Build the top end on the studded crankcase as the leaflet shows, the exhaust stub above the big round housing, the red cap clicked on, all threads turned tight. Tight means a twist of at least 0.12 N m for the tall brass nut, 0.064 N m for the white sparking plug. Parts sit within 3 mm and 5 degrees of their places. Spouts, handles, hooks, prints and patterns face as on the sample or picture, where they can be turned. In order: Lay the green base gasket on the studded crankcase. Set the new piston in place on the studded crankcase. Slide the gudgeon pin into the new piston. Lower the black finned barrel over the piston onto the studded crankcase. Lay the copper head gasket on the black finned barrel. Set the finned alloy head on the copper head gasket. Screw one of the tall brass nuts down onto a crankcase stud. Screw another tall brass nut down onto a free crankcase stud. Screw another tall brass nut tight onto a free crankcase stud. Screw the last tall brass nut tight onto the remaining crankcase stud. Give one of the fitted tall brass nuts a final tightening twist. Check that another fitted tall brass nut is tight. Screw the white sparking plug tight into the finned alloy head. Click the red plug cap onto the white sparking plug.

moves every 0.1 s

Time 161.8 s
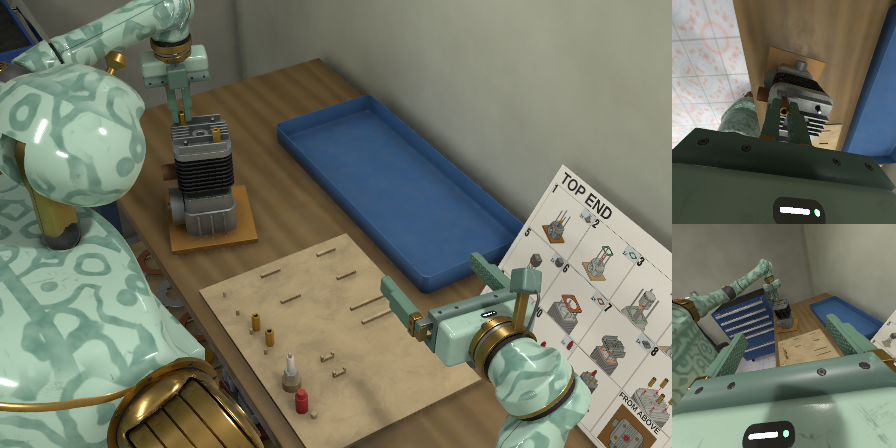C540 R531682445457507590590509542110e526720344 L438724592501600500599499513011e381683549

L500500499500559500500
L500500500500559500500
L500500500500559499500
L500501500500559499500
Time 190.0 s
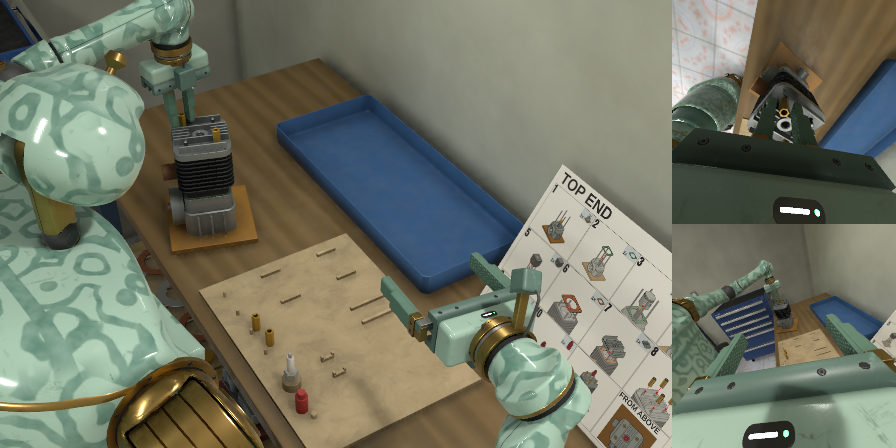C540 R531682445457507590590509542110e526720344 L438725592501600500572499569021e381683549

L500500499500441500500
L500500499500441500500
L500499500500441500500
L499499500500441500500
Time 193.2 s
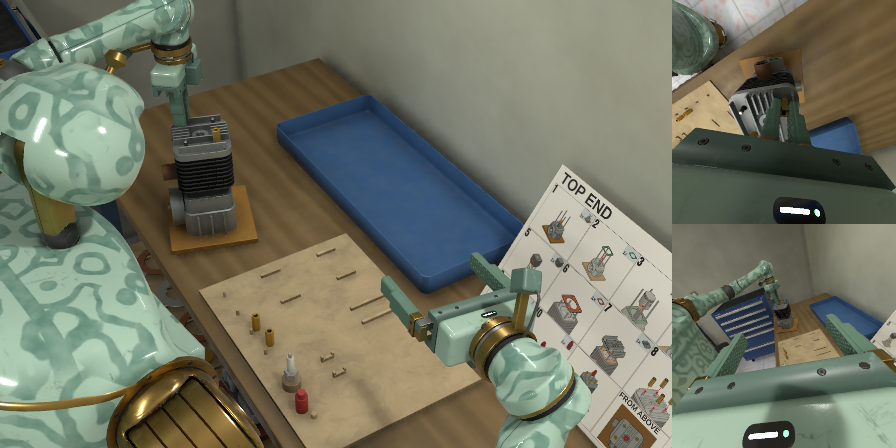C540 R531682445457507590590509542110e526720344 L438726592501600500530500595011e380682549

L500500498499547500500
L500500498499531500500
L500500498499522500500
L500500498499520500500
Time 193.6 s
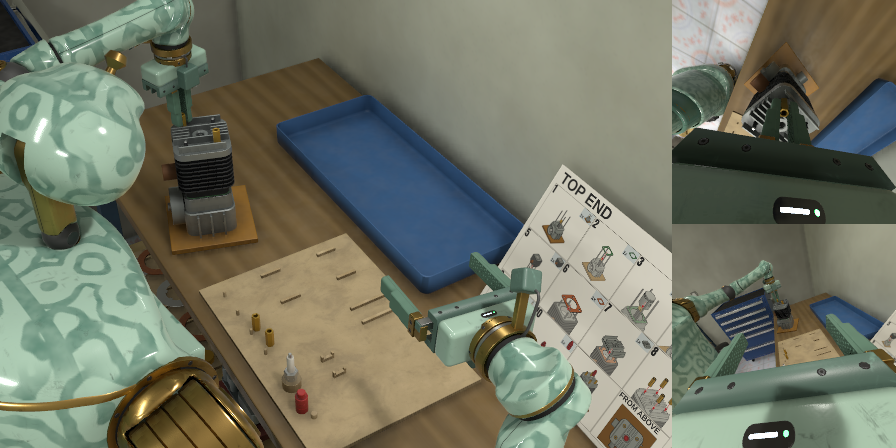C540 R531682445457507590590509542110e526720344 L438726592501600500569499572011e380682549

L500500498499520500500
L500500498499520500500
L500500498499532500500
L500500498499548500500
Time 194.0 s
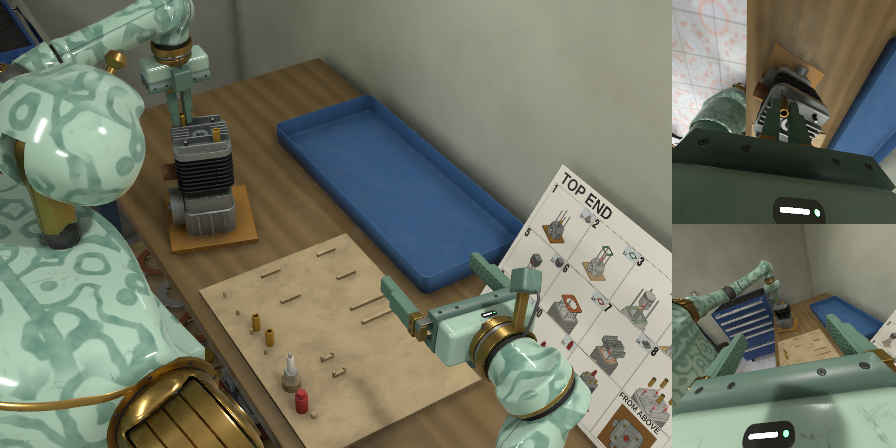C540 R531682445457507590590509542110e526720344 L438726592501600500593499537011e381684549

L500500498500557500500
L499500498500559500500
L499500498500560500500
L499500498500559500500
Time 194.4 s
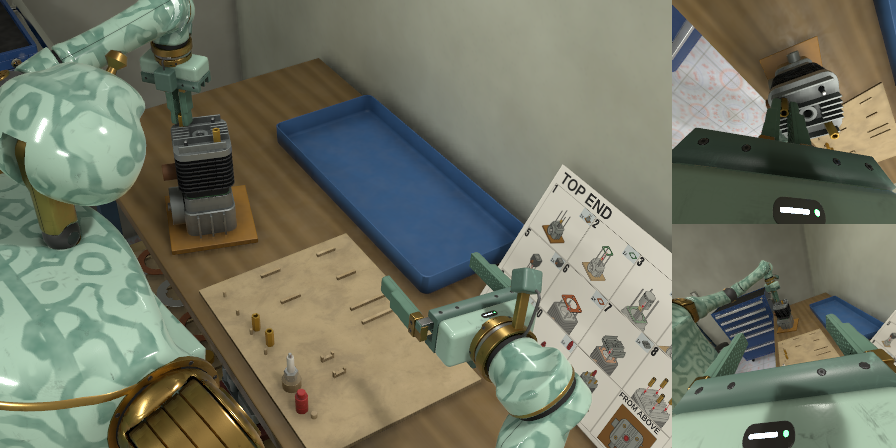C540 R531682445457507590590509542110e526720344 L438726592501600500589499454011e382686549

L499500498500559500500
L499500499500558500500
L499500499500540500500
L499500499500517500500
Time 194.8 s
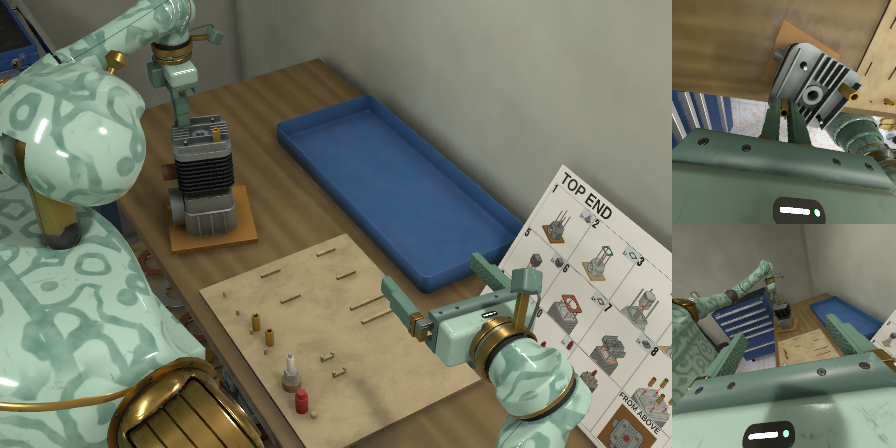C540 R531682445457507590590509542110e526720344 L438725592500600500540500408011e383689549

L499500499500504500500
L499499500500499500500
hold
hold
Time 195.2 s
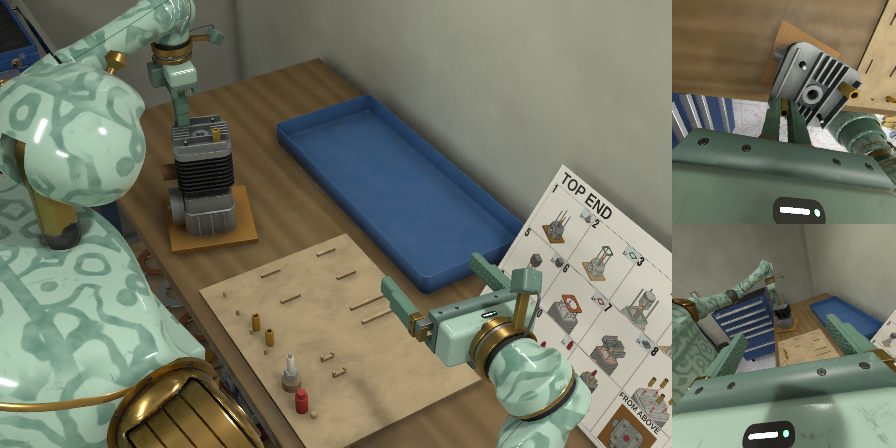C540 R531682445457507590590509542110e526720344 L438725592500600500540500408011e383689549

hold
hold
L499499499500500500511
hold
hold
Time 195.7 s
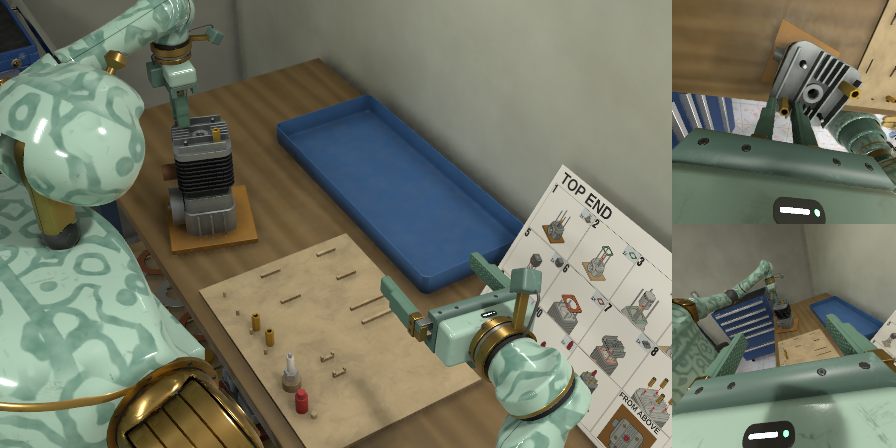C540 R531682445457507590590509542110e526720344 L437725592500600500540500408022e383689549

L500500500
L500500500500493500500
L500500499500472500500
L500499499500453500500
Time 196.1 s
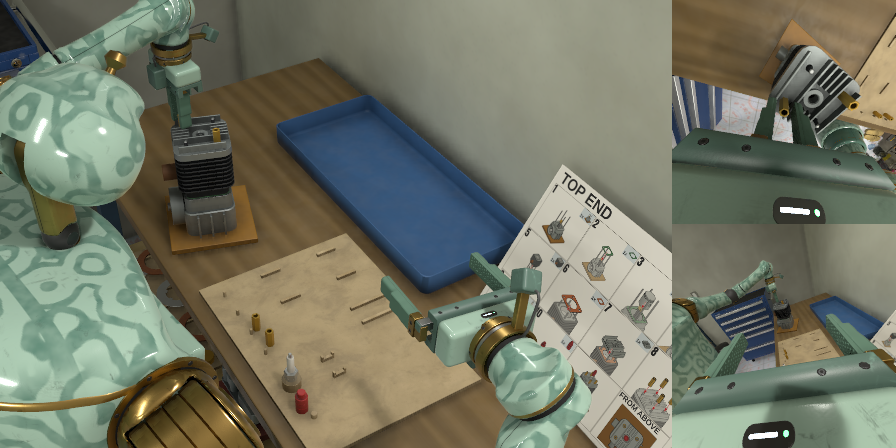C540 R531682445457507590590509542110e526720344 L438726592500600500563500422022e382689549

L500499499501444500500
L499499500501443500500
L499499500500443500500
L500499500500443499500
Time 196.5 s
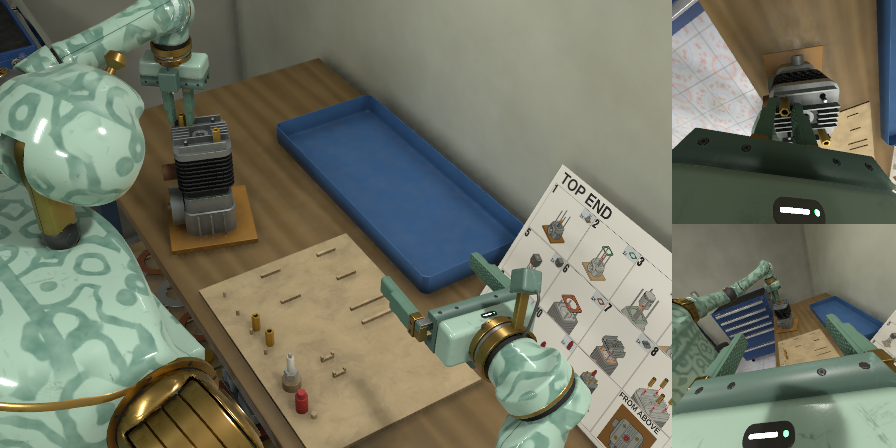C540 R531682445457507590590509542110e526720344 L437725592500600500600500495022e381685549

L500500500500443500500
L500500499500443500500
L500499499500444500500
L499499500500451500478
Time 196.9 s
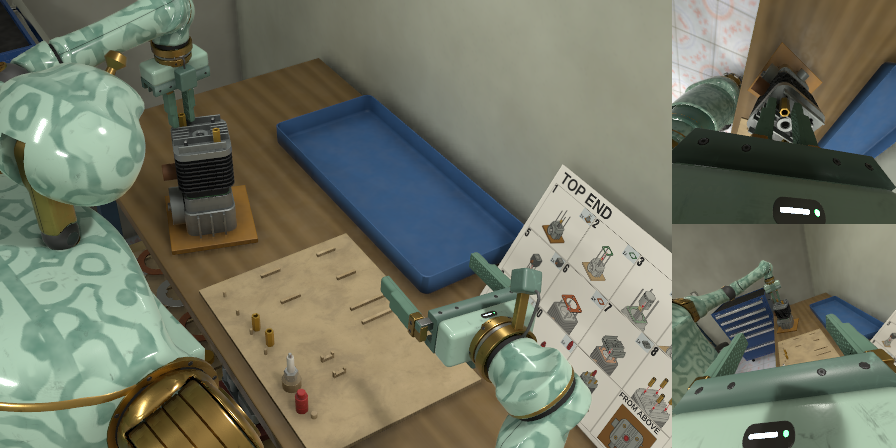C540 R531682445457507590590509542110e526720344 L438726592500600500578499563022e380683549

L500500500500471500500
hold
L500500499500499500500
L499500499500502500500
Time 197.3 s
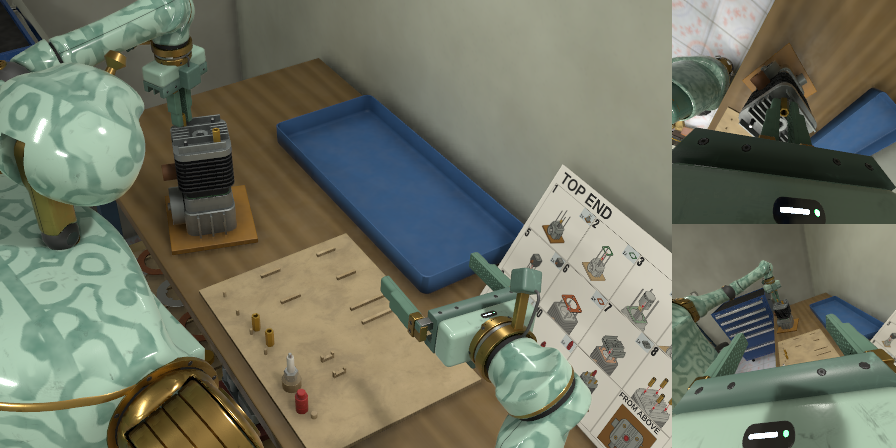C540 R531682445457507590590509542110e526720344 L438726592500600500559499581011e380682549

L499500499500508500500
L499500499500514500500
L500500499500517500500
L500500499500518500500
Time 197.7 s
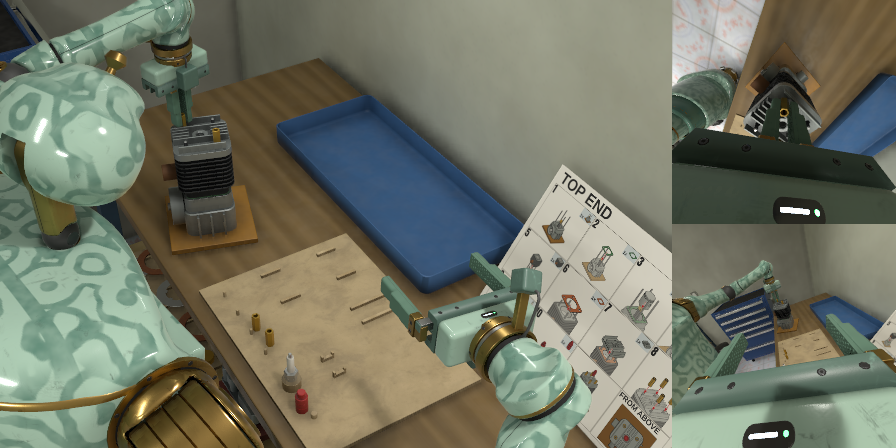C540 R531682445457507590590509542110e526720344 L438726592500600500573499568011e381683549

L500500499500518500500
L499500499500517500500
L499500499500517500500
L499500499500518500500
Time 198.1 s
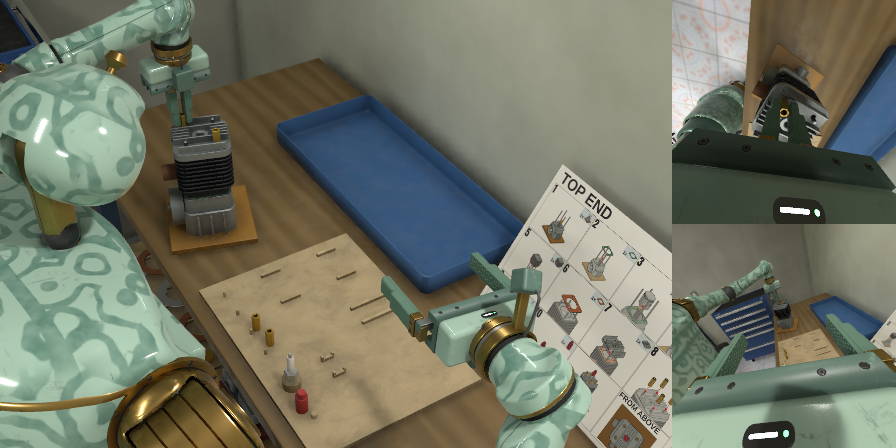C540 R531682445457507590590509542110e526720344 L438726592500600500588499548011e381684549

L500500499500518500500
L500500499500517500500
L500500499500517500500
L499500499500516500500
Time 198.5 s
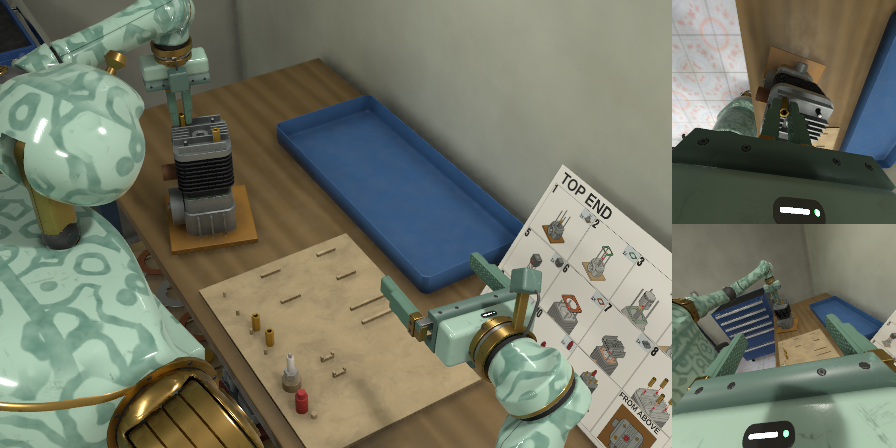C540 R531682445457507590590509542110e526720344 L438726592500600500597499525011e381684549

L499500499500512500500
L500500499500508500500
L500500499500506500500
L500500499500506500500
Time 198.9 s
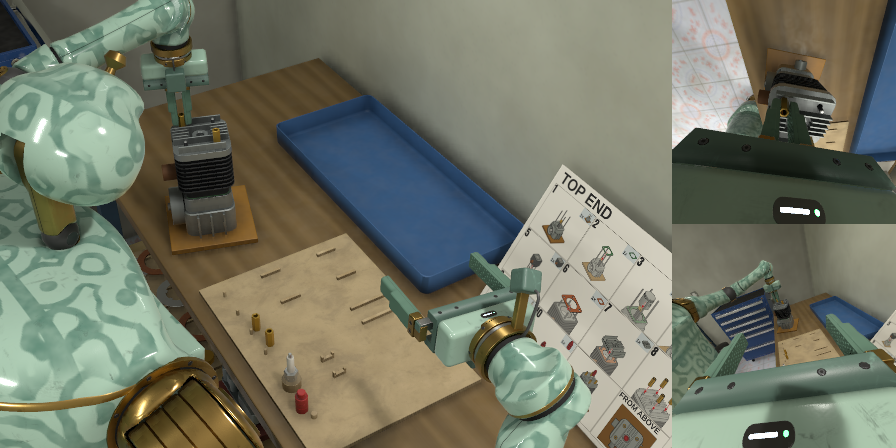C540 R531682445457507590590509542110e526720344 L438725592501600500599499514011e381685549

L500500499500506500500
L499500499500506500500
L499500499500506500500
L500500499500506500500
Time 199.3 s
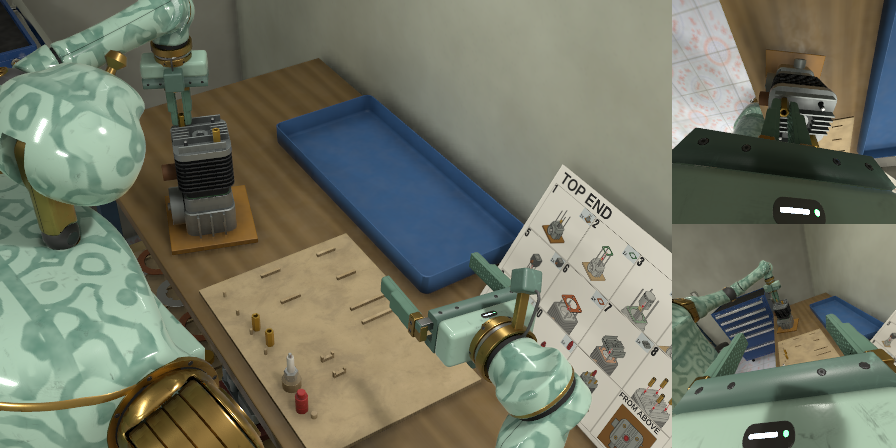C540 R531682445457507590590509542110e526720344 L438725592501600500600499506011e381685549

L500500499500506500500
L500500499500506500500
L500500499500506500500
L500500499500506500500
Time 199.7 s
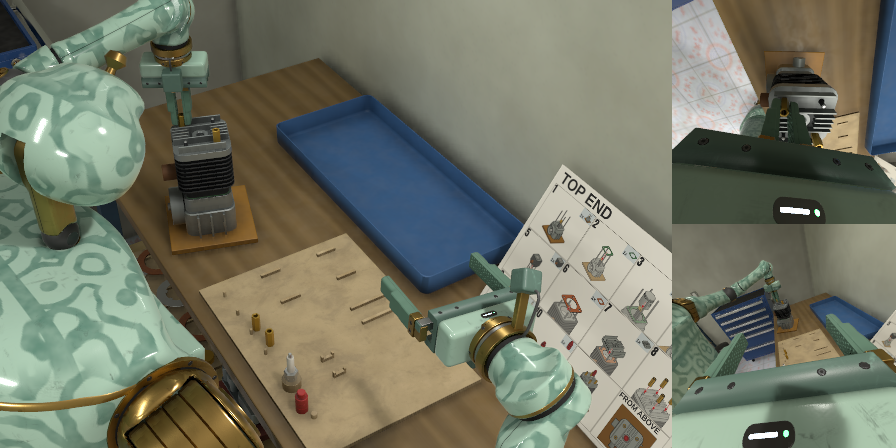C540 R531682445457507590590509542110e526720344 L438725592501600500600499499011e381685549

L500500499500506500500
L500500499500507500500
L500500499500507500500
L500500499500506500500
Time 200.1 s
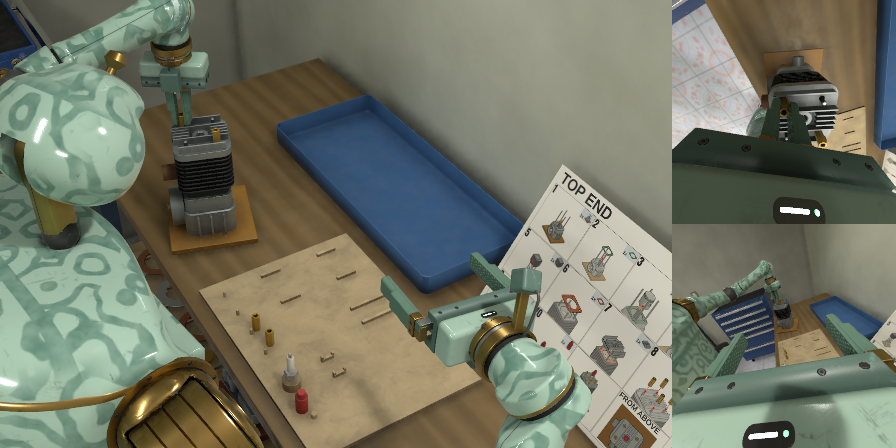C540 R531682445457507590590509542110e526720344 L438725592501600500599499490011e381686549

L500500499500506500500
L500500499500506500500
L500500499500506500500
L500500499500506500500
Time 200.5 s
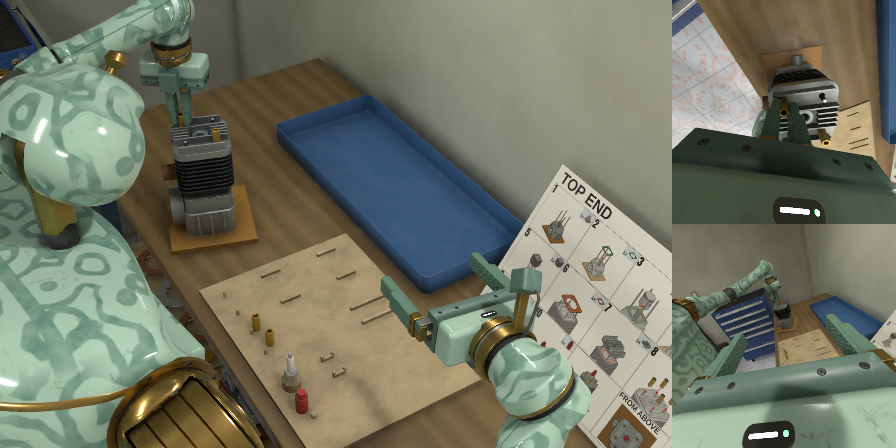C540 R531682445457507590590509542110e526720344 L438725592501600500598500482011e381686549

L500500499500507500500
L500500499500507500500
L500500499500506500500
L500500499500505500500
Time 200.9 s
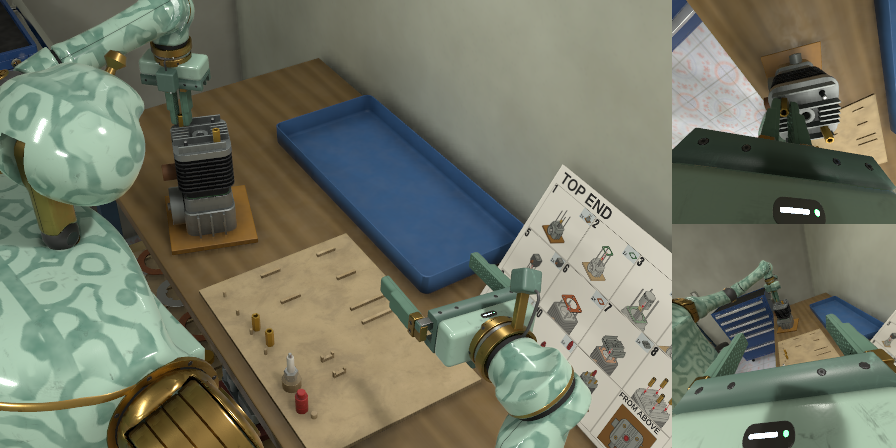C540 R531682445457507590590509542110e526720344 L438725592501600500597500475011e381686549

hold
L500500499500502500500
hold
hold
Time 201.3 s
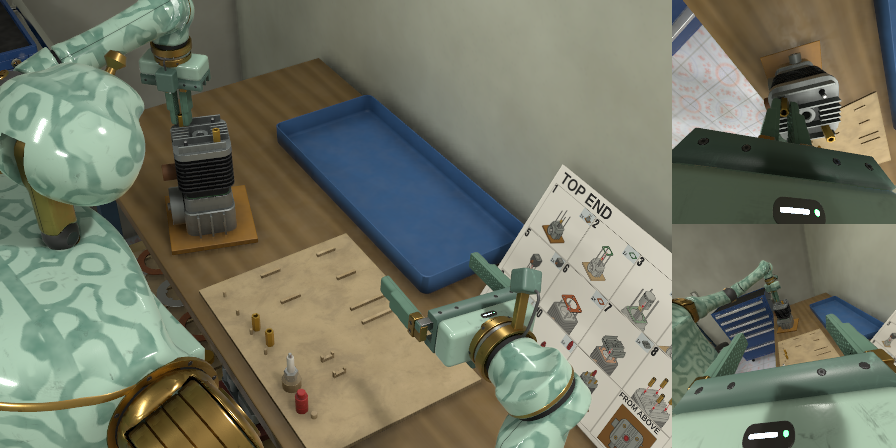C540 R531682445457507590590509542110e526720344 L438725592501600501596499473011e381686549

L500500499500507500500
L500500500500513500500
L500500500499516500500
L500500500499515500500
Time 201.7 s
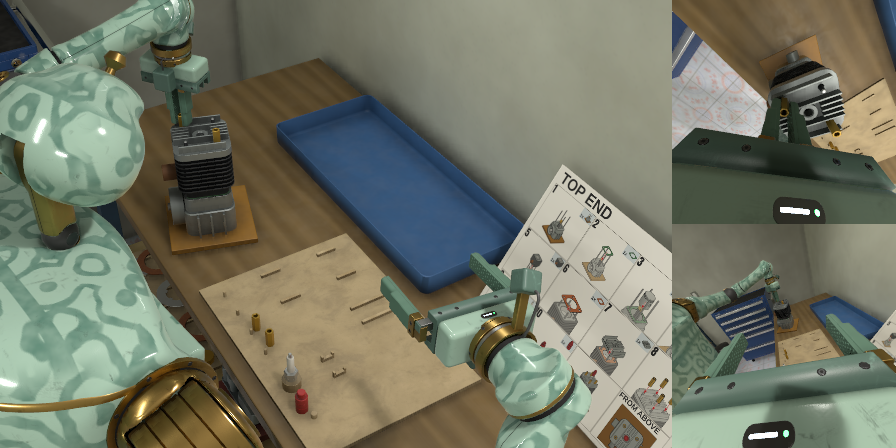C540 R531682445457507590590509542110e526720344 L438725592501600501590500457011e382687549

L500500500499511500500
L500500500499508500500
L500500500500507500500
L500500500500506500500
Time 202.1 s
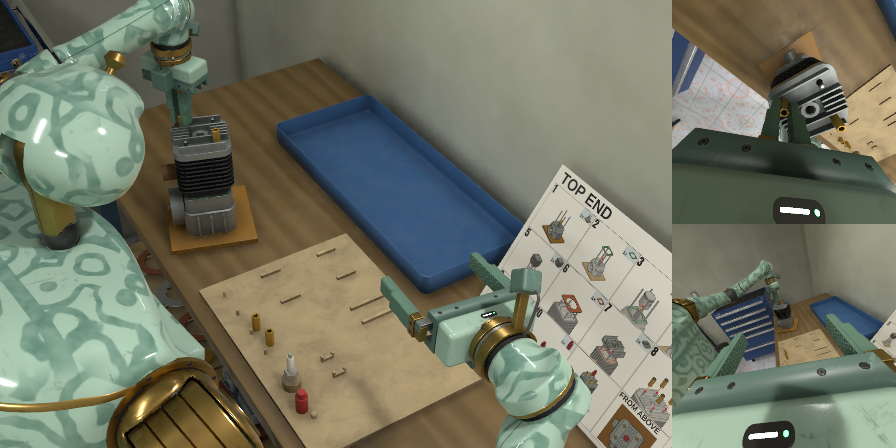C540 R531682445457507590590509542110e526720344 L438725592501600500585500447011e382687549

L500500500500506500500
L500500500500506500500
L500500500500506500500
L500500500500506500500
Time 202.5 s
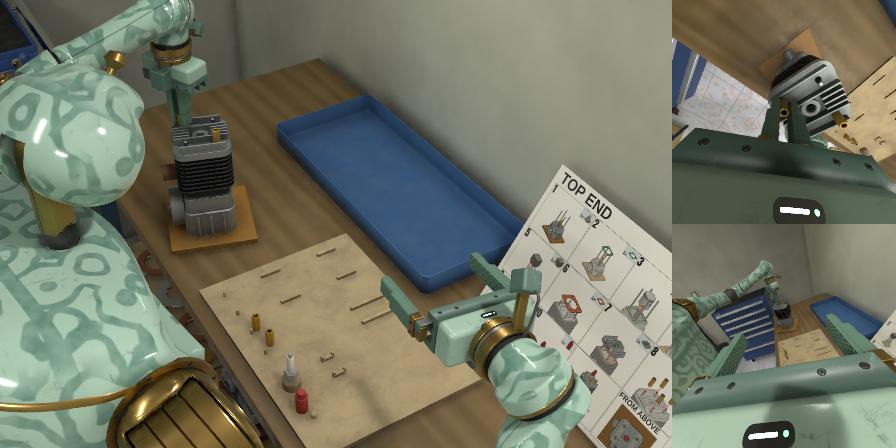C540 R531682445457507590590509542110e526720344 L438725592501600500581500441011e382688549

L500500500500506500500
L500500500500506500500
L500500500500506500500
L500500500500506500500
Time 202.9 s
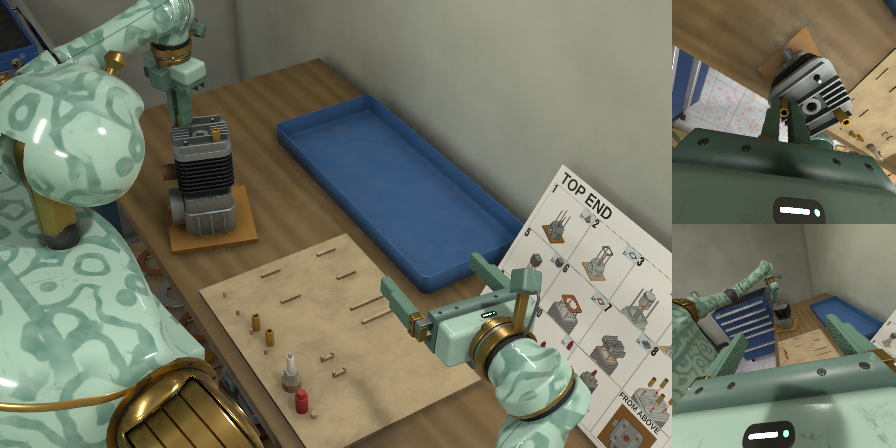C540 R531682445457507590590509542110e526720344 L438725592501600500578500437011e382688549

L500500500500500500500
hold
hold
hold
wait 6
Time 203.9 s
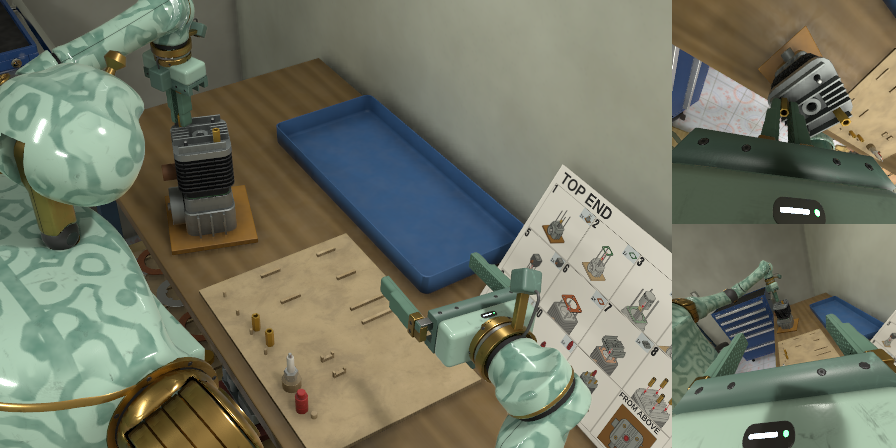C540 R531682445457507590590509542110e526720344 L438725592501600500578500437011e382688549

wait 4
L500500500500500500512
hold
hold
hold
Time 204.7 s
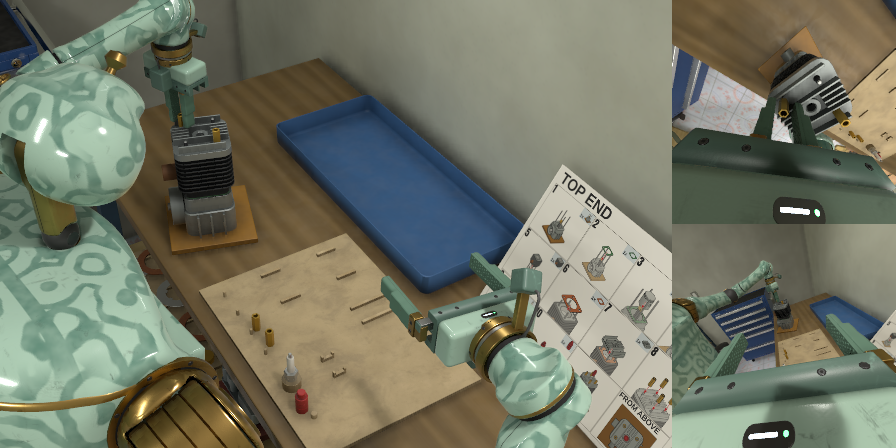C540 R531682445457507590590509542110e526720344 L438726592501600500578500437023e382688549

hold
hold
L500484498500495500500
L502471494500490500500
L510476476500484500500
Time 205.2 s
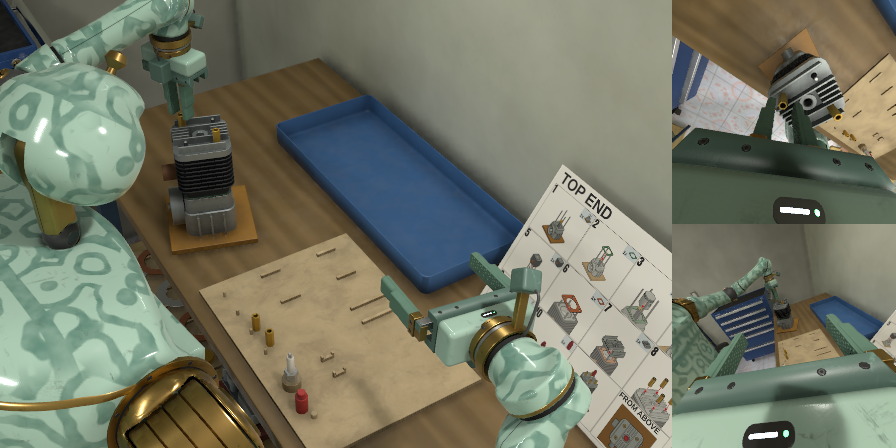C540 R531682445457507590590509542110e526720344 L438720591501600501582500443023e382685549

L519491457500479500500
L523503448500474500500
L524511447499470500500
L524517447499468500500
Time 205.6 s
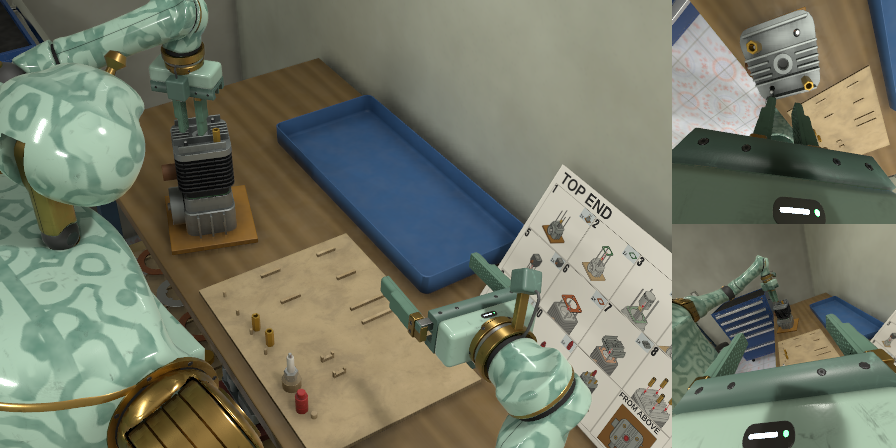C540 R531682445457507590590509542110e526720344 L445719574501600501596500470023e380683549

L523521448499467500504
L523525449499467500500
L522527450499467499500
L521530452499467499500
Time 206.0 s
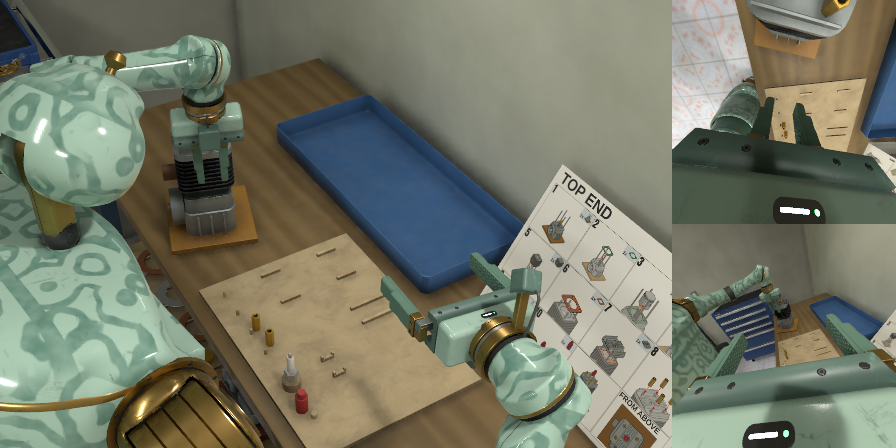C540 R531682445457507590590509542110e526720344 L456730550500600501597500524027e384685550

L520532454499468500500
L520534456499468500500
L520536456500467499500
L519538458500467499500
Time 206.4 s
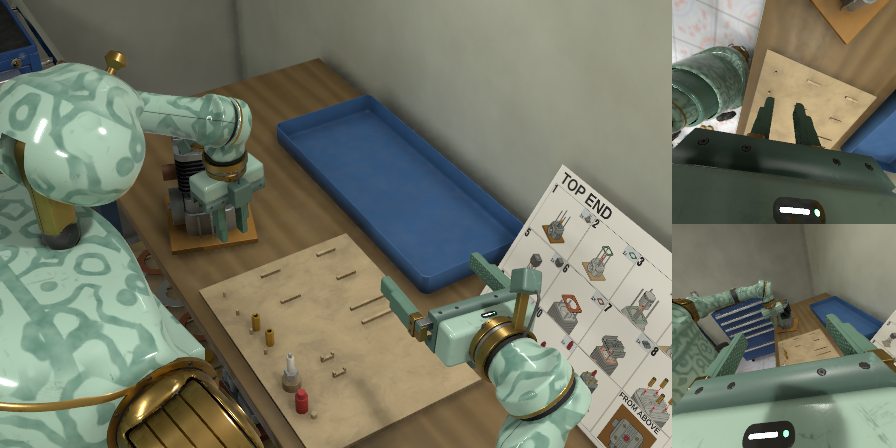C540 R531682445457507590590509542110e526720344 L464744530500600500575500566027e394691549

L518539459500467499500
L517540460499467500500
L516538464499470500500
L510524478500481499500
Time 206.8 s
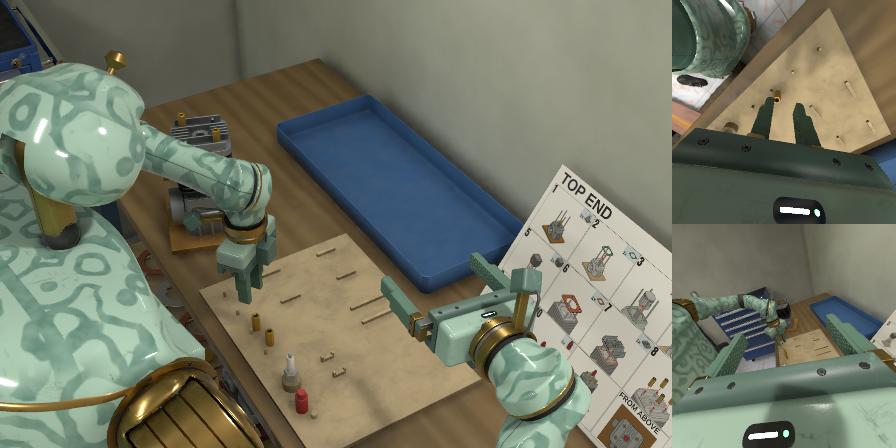C540 R531682445457507590590509542110e526720344 L471761514499600499537501593027e407700546

hold
hold
hold
hold
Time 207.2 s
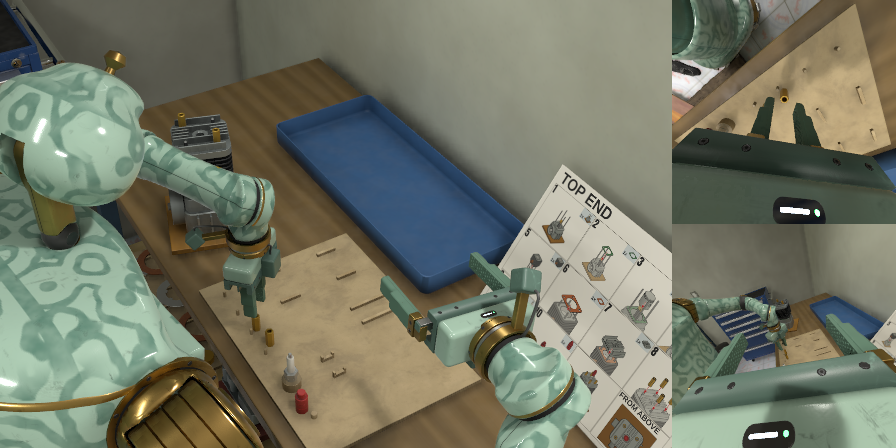C540 R531682445457507590590509542110e526720344 L472763512501600499531500595027e408701546

hold
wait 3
L499510501500498500500
L499520501500496501500
L499521500
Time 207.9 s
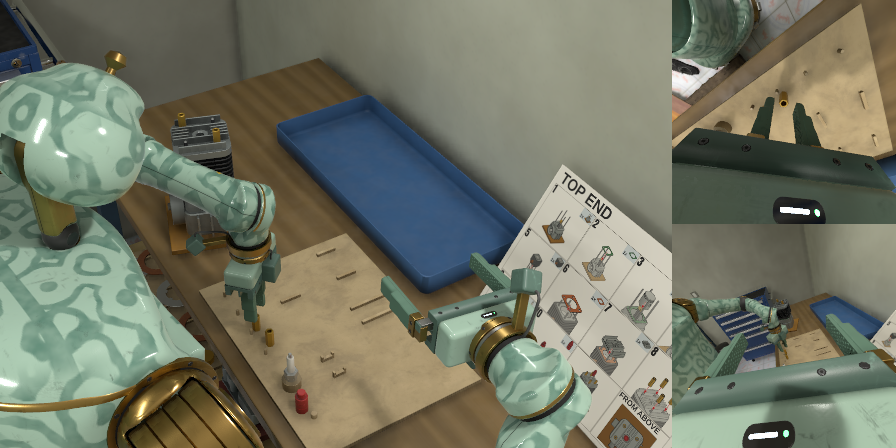C540 R531682445457507590590509542110e526720344 L472767512500600499528501596027e408704545

L500515499
L500508499
hold
hold
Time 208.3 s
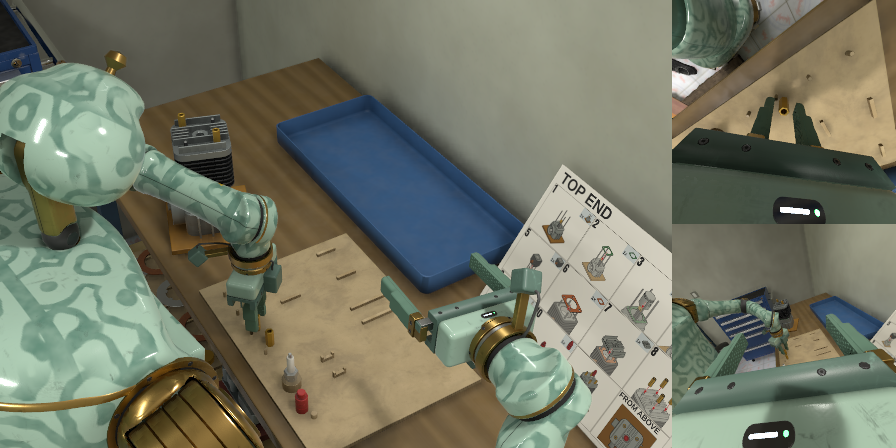C540 R531682445457507590590509542110e526720344 L472772512500600499527501596027e408706544

L500499500500500499472
hold
hold
hold
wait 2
